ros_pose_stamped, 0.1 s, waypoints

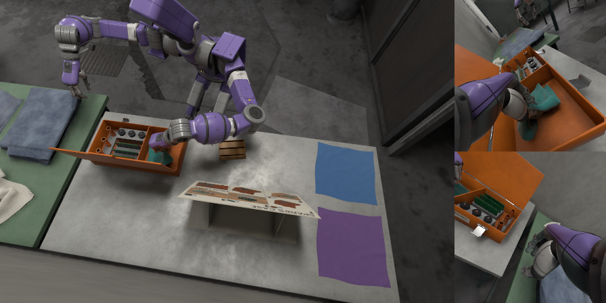R 502 -298 153, 0 0 -100, 97 25 0, 30, tips 15 24 124, 24 69 125, 7 70 126, -10 40 66. L 552 117 64, 1 -3 -100, -32 95 -3, 0, tips 15 -38 124, 23 -51 125, 6 -50 124, -10 -43 56. Base. Camera 859 564 955, -41 -20 -89, -45 89 1
right_pose: {position: {x: 0.5020, y: -0.2975, z: 0.1535}, orientation: {x: -0.612, y: -0.791, z: -0.001, w: 0.002}}
right_gripper: {position: 0.0302}
right_thumb: {thumb_x: 0.0149, thumb_y: 0.0243, thumb_z: 0.1243}
right_index: {index_x: 0.0238, index_y: 0.0691, index_z: 0.1254}
right_middle: {middle_x: 0.0067, middle_y: 0.0699, middle_z: 0.1255}
right_ring: {ring_x: -0.0098, ring_y: 0.0405, ring_z: 0.0658}
left_pose: {position: {x: 0.5522, y: 0.1166, z: 0.0641}, orientation: {x: -0.160, y: 0.987, z: -0.017, w: 0.002}}
left_gripper: {position: 0.0000}
left_thumb: {thumb_x: 0.0154, thumb_y: -0.0384, thumb_z: 0.1240}
left_index: {index_x: 0.0233, index_y: -0.0511, index_z: 0.1255}
left_middle: {middle_x: 0.0062, middle_y: -0.0505, middle_z: 0.1242}
left_ring: {ring_x: -0.0099, ring_y: -0.0427, ring_z: 0.0558}
base: {forward: 0.0000, left: 0.0000, turn_left: 0.000}

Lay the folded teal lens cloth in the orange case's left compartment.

right_pose: {position: {x: 0.5021, y: -0.2974, z: 0.1532}, orientation: {x: -0.612, y: -0.791, z: 0.000, w: 0.002}}
right_gripper: {position: 0.0303}
right_thumb: {thumb_x: 0.0149, thumb_y: 0.0244, thumb_z: 0.1243}
right_index: {index_x: 0.0238, index_y: 0.0697, index_z: 0.1255}
right_middle: {middle_x: 0.0063, middle_y: 0.0706, middle_z: 0.1259}
right_ring: {ring_x: -0.0098, ring_y: 0.0399, ring_z: 0.0652}
left_pose: {position: {x: 0.5488, y: 0.1260, z: 0.0535}, orientation: {x: -0.157, y: 0.987, z: -0.021, w: 0.002}}
left_thumb: {thumb_x: 0.0189, thumb_y: -0.0701, thumb_z: 0.1076}
left_index: {index_x: 0.0191, index_y: -0.0343, index_z: 0.1171}
left_middle: {middle_x: 0.0047, middle_y: -0.0369, middle_z: 0.1161}
left_ring: {ring_x: -0.0099, ring_y: -0.0419, ring_z: 0.0564}
base: {forward: -0.0002, left: 0.0003, turn_left: 0.000}
